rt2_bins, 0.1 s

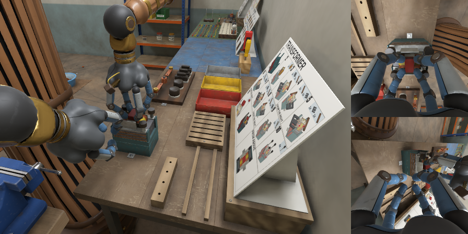R 476 -237 185, -6 71 -71, 67 55 50, 27, tips 0 -23 178, 23 0 179, 0 24 179, -23 0 179. L 462 -68 150, 0 1 -100, -65 -76 -1, 38, tips 0 29 178, 29 0 178, 0 -29 178, -29 1 178. Base. Camera 785 -577 542, -26 77 -58, 95 32 0

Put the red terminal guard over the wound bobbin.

0 128 128 128 128 128 128 219 128 128 128 128 128 128 128 128 128 128 128 128 128 128 128 128 128 128 204 128 128 128 128 128 128 128 128 128 128 128 128 128 128 128
